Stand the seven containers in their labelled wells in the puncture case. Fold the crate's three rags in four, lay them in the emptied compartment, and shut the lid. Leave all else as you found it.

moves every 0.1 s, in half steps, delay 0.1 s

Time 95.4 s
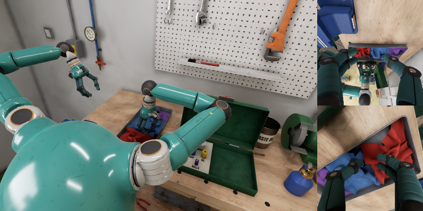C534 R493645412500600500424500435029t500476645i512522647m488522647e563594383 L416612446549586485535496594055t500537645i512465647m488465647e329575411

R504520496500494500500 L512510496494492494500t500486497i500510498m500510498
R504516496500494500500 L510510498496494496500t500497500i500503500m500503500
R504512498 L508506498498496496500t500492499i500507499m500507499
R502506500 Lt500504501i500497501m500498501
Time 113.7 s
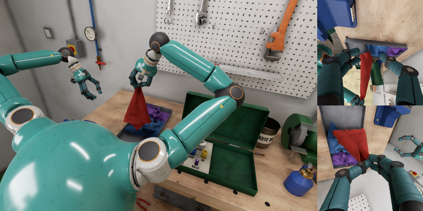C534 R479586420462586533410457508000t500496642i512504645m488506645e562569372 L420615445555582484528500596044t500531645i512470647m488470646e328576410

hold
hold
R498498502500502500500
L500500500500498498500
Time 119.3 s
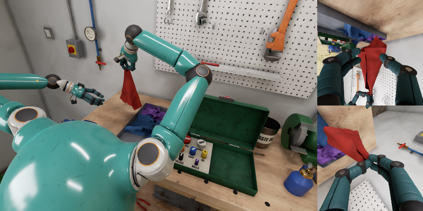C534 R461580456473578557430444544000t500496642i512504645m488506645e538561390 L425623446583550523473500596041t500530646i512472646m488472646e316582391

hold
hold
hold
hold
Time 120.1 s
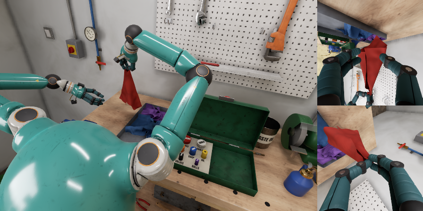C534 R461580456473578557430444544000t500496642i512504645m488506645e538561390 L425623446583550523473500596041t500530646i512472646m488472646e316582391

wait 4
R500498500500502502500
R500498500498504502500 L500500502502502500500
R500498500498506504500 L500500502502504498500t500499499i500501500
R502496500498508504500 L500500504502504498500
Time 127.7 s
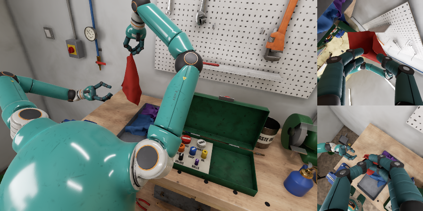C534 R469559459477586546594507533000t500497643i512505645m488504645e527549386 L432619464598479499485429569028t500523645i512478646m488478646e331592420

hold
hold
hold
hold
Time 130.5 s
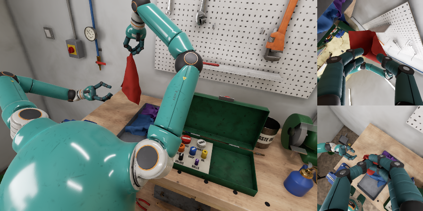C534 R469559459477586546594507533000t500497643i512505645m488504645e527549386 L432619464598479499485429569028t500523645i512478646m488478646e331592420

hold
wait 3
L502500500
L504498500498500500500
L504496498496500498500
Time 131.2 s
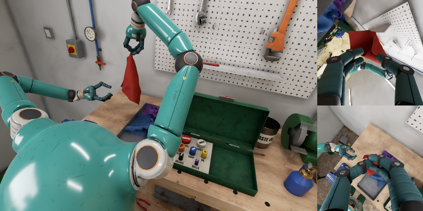C534 R469559459477586546594507533000t500497643i512505645m488504645e527549386 L432619464598479499485429569028t500523645i512478646m488478646e331592420

L506494498494500498500
L508494498490500498500
L512492496488500498500
L514490494486502498500
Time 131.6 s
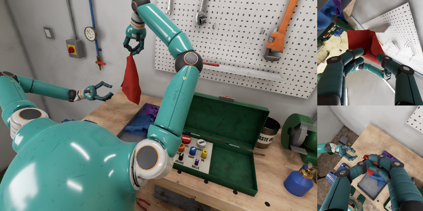C534 R469559459477586546594507533000t500497643i512505645m488504645e527549386 L434618464597477500484433572028t500523645i512478646m488478646e331592420

L516488494484502496500
L518486496484500496500
L518484494482500496500
L518484494480502496500t500497499i500503499m500503499
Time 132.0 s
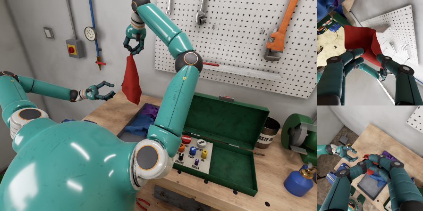C534 R469559459477586546594507533000t500497643i512505645m488504645e527549386 L437615462597475502483442580028t500523645i512478646m488478646e332591420

L520486494480502496500t500501500i500500501m500499500
L522488496480502496500t500496499i500503499m500503499
L522488496482502496500t500492497i500506498m500506498
L522490496t500489497i500509497m500509498
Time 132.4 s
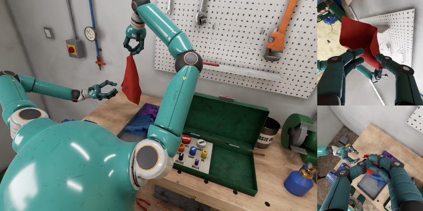C534 R469559459477586546594507533000t500497643i512505645m488504645e527549386 L441612461596473504483455588026t500522645i512479647m488479646e333591421

L522490498498500500500t500503502i500497501m500498501
L524490500t500507503
L524492502i500494502
L522494502
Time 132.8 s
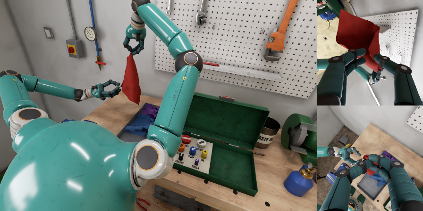C534 R469559459477586546594507533000t500497643i512505645m488504645e527549386 L446609461596472505483459590020t500519645i512481646m488482646e334591423

L520494502e512492510
L518496500
L514496500
L510498502
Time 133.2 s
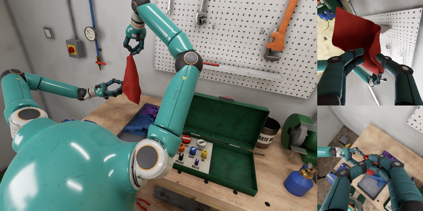C534 R469559459477586546594507533000t500497643i512505645m488504645e527549386 L451608461596472505483459590025t500522645i512479647m488479646e337591425

L508496502
L506498500
L504498500
hold
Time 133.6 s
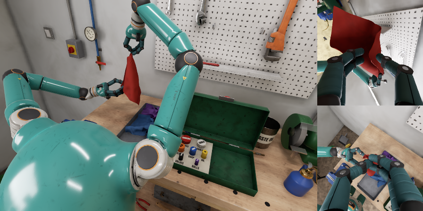C534 R469559459477586546594507533000t500497643i512505645m488504645e527549386 L453607461596472505483459590025t500522645i512479647m488479646e338591426

hold
hold
hold
hold
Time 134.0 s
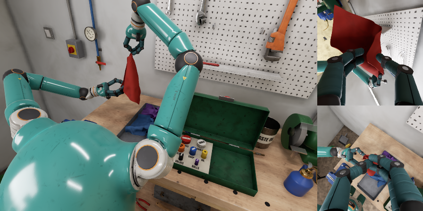C534 R469559459477586546594507533000t500497643i512505645m488504645e527549386 L453607461596472505483459590025t500522645i512479647m488479646e339591426

Lt500499500i500501500
Lt500495500i500505500m500504500
hold
Lt500495500i500505500m500504500
Lt500495500i500505500m500504500
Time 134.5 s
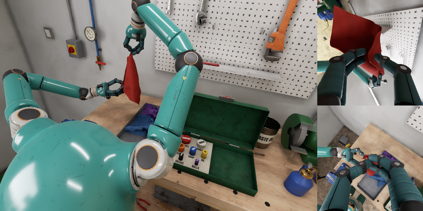C534 R469559459477586546594507533000t500497643i512505645m488504645e527549386 L453607461596472505483459590018t500518645i512483647m488482646e339591426

Lt500495500i500505500m500504500
Lt500495500i500505500m500504500
Lt500495500i500505500m500504500
Lt500495500i500505500m500504500
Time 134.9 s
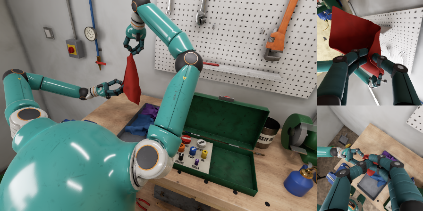C534 R469559459477586546594507533000t500497643i512505645m488504645e527549386 L453607461596472505483459590007t500512645i512489647m488487646e339591426

Lt500495500i500505500m500504500
Lt500495500i500505500m500504500
Lt500495500i500505500m500504500
Lt500495500i500506500m500504500
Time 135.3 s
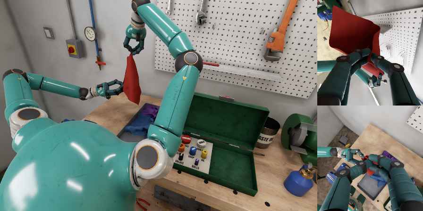C534 R469559459477586546594507533000t500497643i512505645m488504645e527549386 L453607461596472505483459590000t500506646i512494647m488491646e339591426

Li500506499m500505500
Lm500505500
Lt500498498m500506499
Lt500496498i500504498m500505499
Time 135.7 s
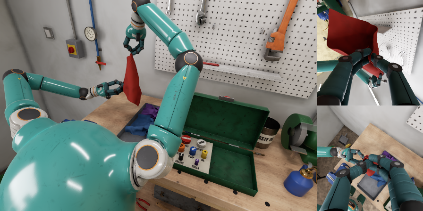C534 R469559459477586546594507533000t500497643i512505645m488504645e527549386 L453607461596472505483459590000t500506647i512495648m488493648e339591426

Lt500488494i500510495m500508496
Lt500480490i500516492m500513493
Lt500475486i500520490m500517491
hold
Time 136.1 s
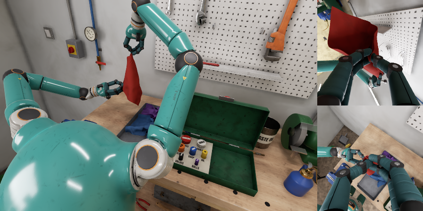C534 R469559459477586546594507533000t500497643i512505645m488504645e527549386 L453607461596472505483459590000t500504646i512496647m488495647e339591426

Lt500478487
hold
hold
hold
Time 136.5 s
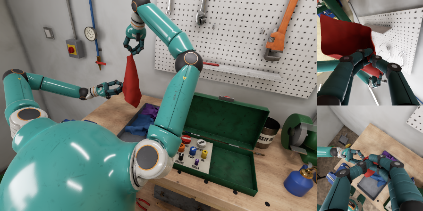C534 R469559459477586546594507533000t500497643i512505645m488504645e527549386 L453607461596472505483459590000t500502645i512497648m488496646e339591426

hold
hold
hold
hold
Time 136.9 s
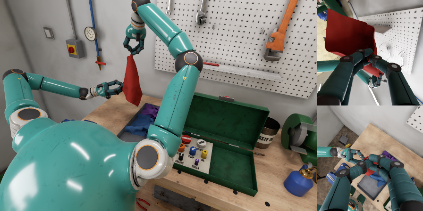C534 R469559459477586546594507533000t500497643i512505645m488504645e527549386 L453607461596472505483459590000t500502645i512498647m488496646e339591426

hold
hold
hold
hold
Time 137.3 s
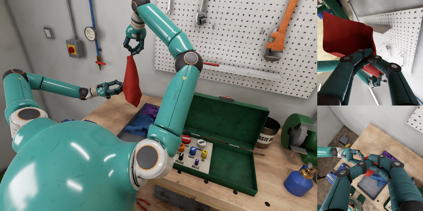C534 R469559459477586546594507533000t500497643i512505645m488504645e527549386 L453607462596472505483459590000t500502645i512498647m488496646e339591426

hold
hold
hold
hold
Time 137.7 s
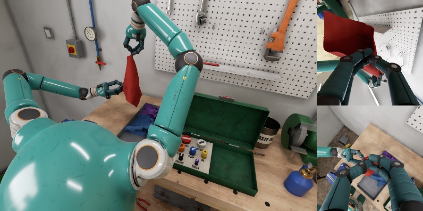C534 R469559459477586546594507533000t500497643i512505645m488504645e527549386 L453607461596472505483459590000t500501645i512498648m488496646e339591426

hold
L500500500
hold
hold
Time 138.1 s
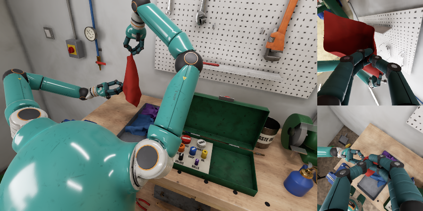C534 R469559459477586546594507533000t500497643i512505645m488504645e527549386 L453607461596472505483459590000t500501645i512498648m488496646e339591426

hold
hold
hold
hold
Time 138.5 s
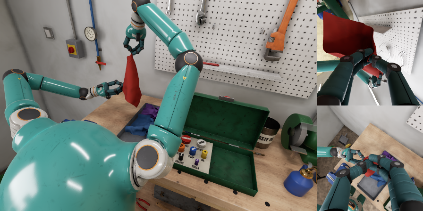C534 R469559459477586546594507533000t500497643i512505645m488504645e527549386 L453607461596472505483459590000t500501645i512498647m488496646e339591426

hold
hold
hold
hold
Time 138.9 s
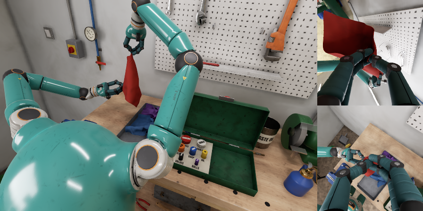C534 R469559459477586546594507533000t500497643i512505645m488504645e527549386 L453607461596472505483459590000t500501645i512498647m488496646e339591426

hold
hold
hold
hold
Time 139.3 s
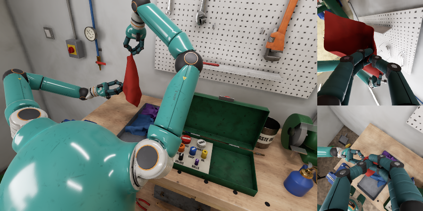C534 R469559459477586546594507533000t500497643i512505645m488504645e527549386 L453607461596472505483459590000t500501645i512498647m488496646e339591426

hold
hold
hold
hold
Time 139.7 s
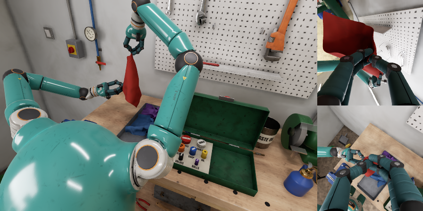C534 R469559459477586546594507533000t500497643i512505645m488504645e527549386 L453607461596472505483459590000t500501645i512498647m488496646e339591426

hold
R500500500500498500500
L498500500500500502500
R500502500500496498500 L496500500498500504500
R500502500502494496500 L496498500
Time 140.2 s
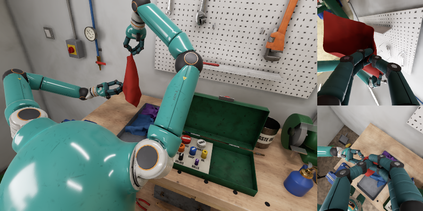C534 R469559459477586545594507534000t500497643i512505645m488504645e527549386 L453607461596473505483459590000t500501645i512498647m488496646e338591426

R498502500502490494500 L494498500498502504500
R498504498502488492500 L492498502498502506500
R498506498502486492500 L490498502498502508500
R498506498504484490500 L488498502496502508500
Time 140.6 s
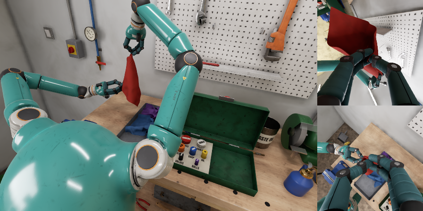C534 R469560459478586545591502541000t500497643i512505645m488504645e527549387 L452607462597476505486460591000t500501645i512498647m488496646e337589425

R498506500504480488500 L488498502496502510500
R496506500504478488500 L486496502496502512500
R496508498504476486500 L484496502496504512500
R496508498504476486500 L484496502496504512500
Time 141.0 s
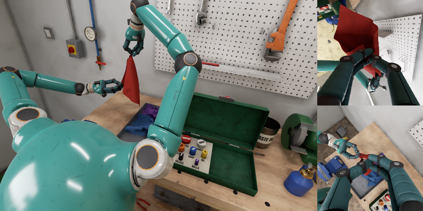C534 R468561458478587544584494554000t500497643i512504645m488504645e526550387 L449607462599484504490462592000t500501645i512498647m488496646e335586422

R496508498504476486500 L484496502496502512500
R496506498504476486500 L484496502496502512500
R496506498504476486500e496498498 L484496502494504514500
R498508498504476484500 L484496502494504514500
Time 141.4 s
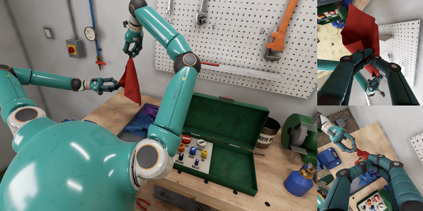C534 R467563458480588543571483568000t500497643i512504645m488505645e526551388 L446606462600493502496464593000t500501645i512498647m488496646e333583419

R498506498506474484500 L484496502496502512500
R496506498504474486500 L484496502496502512500
R496510500504476486500 L484498502496504512500
R496510500504476486500m500486493 L484496504496504512500
